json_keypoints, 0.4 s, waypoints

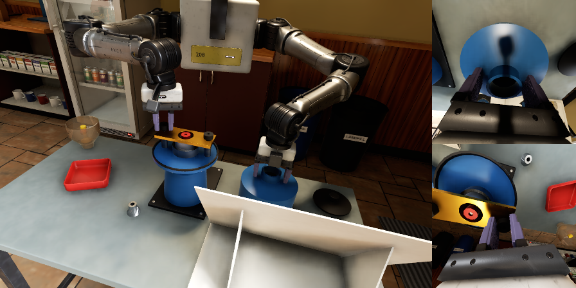R 579 -115 232, 0 0 -100, 21 -98 0, 24. L 586 192 99, 0 0 -100, 22 98 0, 76. Camera 1156 25 552, -84 0 -54, -4 100 6
{"right": {"points": [579.1, -115.1, 352.4, 574.5, -93.9, 232.4, 583.9, -136.8, 232.5]}, "left": {"points": [585.4, 192.7, 219.1, 596.0, 238.9, 99.0, 575.1, 145.7, 99.3]}}

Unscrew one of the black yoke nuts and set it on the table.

{"right": {"points": [578.9, -115.2, 356.8, 572.7, -99.9, 236.8, 585.4, -131.0, 236.9]}, "left": {"points": [585.3, 192.5, 219.2, 595.9, 238.8, 99.0, 575.0, 145.5, 99.3]}}
